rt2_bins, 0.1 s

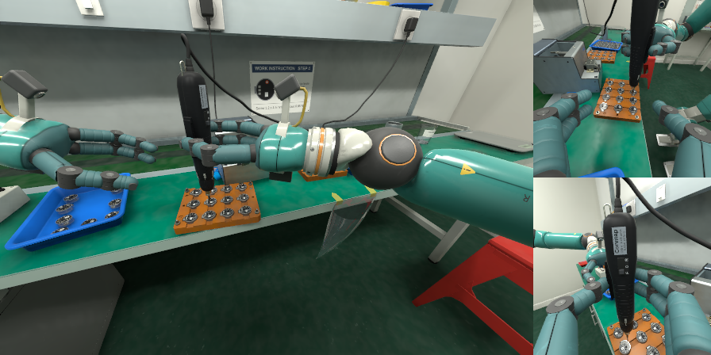R 441 -18 154, 53 85 2, 85 -53 -6, 30, tips 0 -25 145, 12 22 146, -12 22 146. L 475 86 112, -4 -91 -41, -100 4 1, 84, tips 0 51 145, 12 -49 146, -12 -50 146. Base. Head -18 31. Camera 179 -28 240, 81 -27 -52, -31 -95 0

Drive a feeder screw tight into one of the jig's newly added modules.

0 136 121 137 128 128 119 224 128 127 128 128 128 128 128 128 128 128 128 128 128 128 128 86 128 128 128 128 128 128 128 128 128 128 128 128 128 128
